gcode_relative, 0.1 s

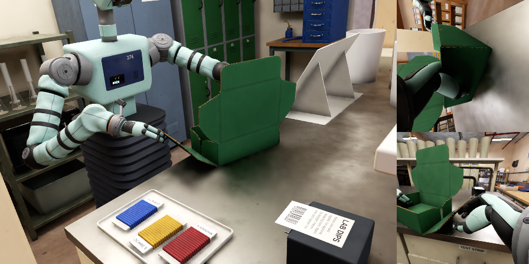R 498 -180 88, 33 69 -64, 94 -19 28, 21, tips 13 23 105, 17 56 105, 4 56 105. L 657 135 28, 59 -19 -78, 23 97 -6, 3, tips 9 -31 104, 18 -45 103, 8 -46 104. Base. Camera 1175 -693 456, -65 65 -39, 73 68 -9

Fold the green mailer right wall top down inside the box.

T1 G91 G1 X3.6 Y7.9 Z6.3 A-3.3 B-1.2 C1.8 S27.6
T1 M100 (thumb) -0.1 -1.6 0.0
T1 M100 (index) 0.4 0.9 -0.1
T1 M100 (middle) 0.0 1.7 0.0
T2 G91 G1 X0.0 Y0.0 Z0.0 A0.0 B0.0 C0.0 S0.6
